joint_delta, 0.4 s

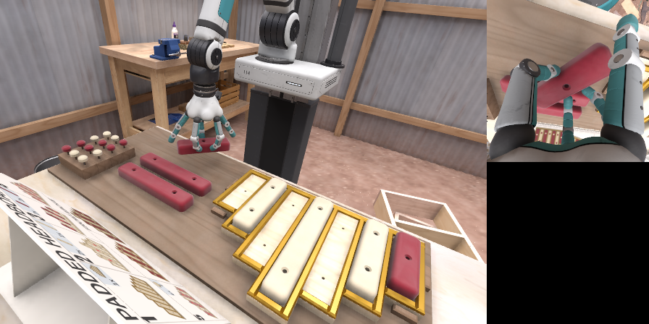R joints 2 25 131 -1 24 -52, 444 -12 106, 0 -1 -100, 63 77 -1, 52, tips 0 -33 146, 100 -33 140, 20 28 146, -20 28 146, -94 -30 144. Torso joints 718. Base. Camera 961 424 474, -73 -41 -54, -54 84 9

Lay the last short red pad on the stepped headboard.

R386519461504519439485t500509497i501500500m496492497r503495498l499500500 B500500500
